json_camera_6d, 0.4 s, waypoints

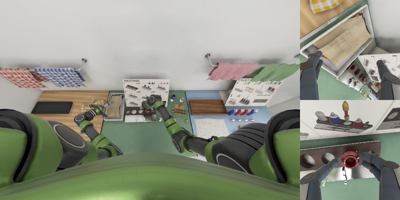R -29 98 968, 0 46 89, 100 0 0, 57, tips 0 -38 145, 12 37 147, -12 36 147. L -368 79 895, 32 -3 95, 53 -82 -21, 126, tips 0 75 145, 12 -74 147, -12 -74 147. Base. Head 0 63. Camera 959, 0 -46 -89
{"right": {"position": [-0.029, 0.098, 0.968], "rotation": [-0.005, -0.888, 0.460, 1.000, -0.003, 0.003], "gripper": 0.057, "thumb": [0.000, -0.038, 0.145], "index": [0.012, 0.037, 0.147], "middle": [-0.012, 0.036, 0.147]}, "left": {"position": [-0.368, 0.079, 0.895], "rotation": [-0.787, -0.568, 0.242, 0.530, -0.823, -0.206], "gripper": 0.126, "thumb": [0.000, 0.075, 0.145], "index": [0.012, -0.074, 0.147], "middle": [-0.012, -0.074, 0.147]}, "base": [0.000, 0.000, 0.000], "head": [0.002, 1.093]}

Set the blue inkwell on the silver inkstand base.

{"right": {"position": [0.007, 0.080, 0.940], "rotation": [-0.005, -0.888, 0.461, 1.000, -0.004, 0.003], "gripper": 0.058, "thumb": [0.000, -0.038, 0.145], "index": [0.012, 0.037, 0.147], "middle": [-0.012, 0.037, 0.147]}, "left": {"position": [-0.368, 0.079, 0.895], "rotation": [-0.787, -0.568, 0.241, 0.530, -0.822, -0.206], "gripper": 0.126, "thumb": [0.000, 0.075, 0.145], "index": [0.012, -0.073, 0.146], "middle": [-0.012, -0.074, 0.147]}, "base": [0.000, 0.000, 0.000], "head": [0.002, 1.093]}
